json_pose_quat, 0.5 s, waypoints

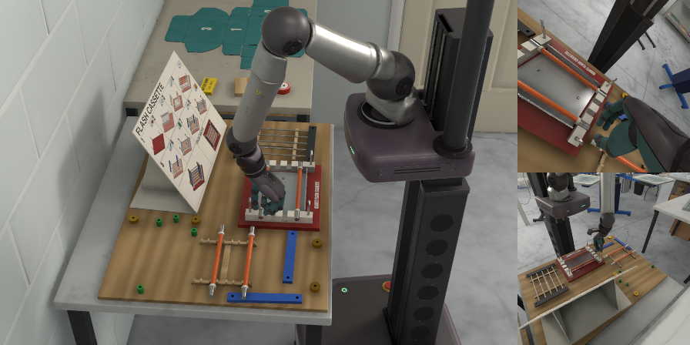R 370 29 91, 30 -7 -95, -94 17 -30, 12, tips 15 33 124, 24 60 125, 6 61 125, -10 40 65, -22 39 59. Base. Camera 482 1424 1345, -6 -77 -63, -100 9 -1
{"arm": {"position": [0.370, 0.029, 0.091], "rotation": [0.094, -0.632, 0.760, -0.121], "gripper": 0.012, "thumb": [0.015, 0.033, 0.124], "index": [0.024, 0.060, 0.125], "middle": [0.006, 0.061, 0.125], "ring": [-0.010, 0.040, 0.065], "little": [-0.022, 0.039, 0.059]}, "base": [0.000, 0.000, 0.000]}

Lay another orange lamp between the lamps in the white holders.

{"arm": {"position": [0.498, 0.142, 0.080], "rotation": [-0.001, -0.642, 0.767, 0.002], "middle": [0.006, 0.060, 0.125], "ring": [-0.010, 0.040, 0.066], "little": [-0.021, 0.039, 0.060]}}
